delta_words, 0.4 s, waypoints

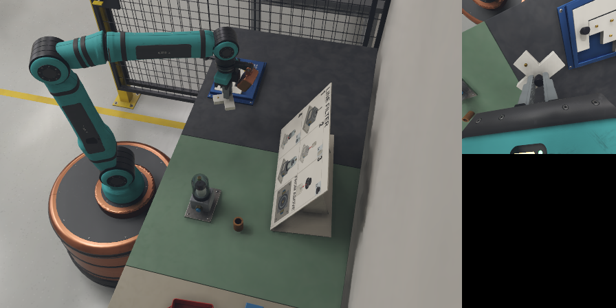R -57 1290 1253, 0 100 -1, 37 1 93, 17. Base. Camera 2285, -3 80 60, 100 4 0

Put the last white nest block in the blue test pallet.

R right 64 down 28 away 135 cw 20 close 16 B500500500
